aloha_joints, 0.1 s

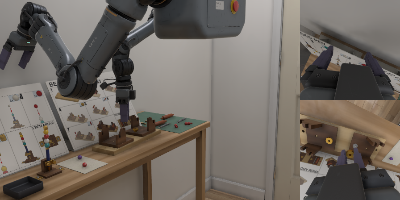R joints 77 14 -111 100 -68 -16 -36, 367 -35 107, 0 0 -100, -52 86 0, 23. L joints 29 13 -11 104 6 -104 16, 615 291 344, 48 21 -85, 26 -96 -9, 94. Torso joints 625. Base. Camera -584 1007 464, 61 -77 -20, -79 -61 -2
[0.510, 0.234, -0.187, 1.821, 0.100, -1.816, 0.281, 1.00, 1.346, 0.244, -1.934, 1.739, -1.191, -0.279, -0.632, 0.24, 0.625, 0.000, 0.000, 0.000]

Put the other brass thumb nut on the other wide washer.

[0.510, 0.233, -0.188, 1.821, 0.100, -1.815, 0.282, 1.00, 1.321, 0.172, -1.974, 1.649, -1.138, -0.282, -0.703, 0.00, 0.625, 0.000, 0.000, 0.000]
